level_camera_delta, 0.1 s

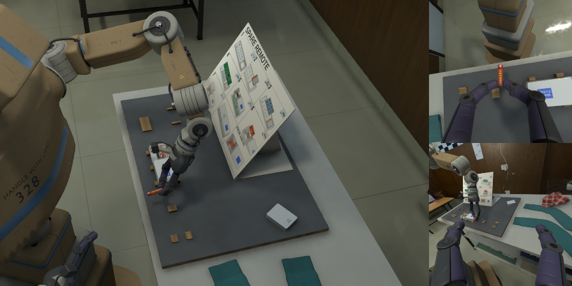R -160 945 541, 66 31 68, 65 21 -73, 126, tips 0 -74 146, 0 74 147. L -84 1118 880, -40 89 -21, -19 14 97, 6, tips 0 11 146, 0 -11 147. Base. Camera 2006, 4 73 69, 100 -5 0

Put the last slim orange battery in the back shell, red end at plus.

R500500500500500500500 L492496530505532494494t500495498i500509497 B500500500
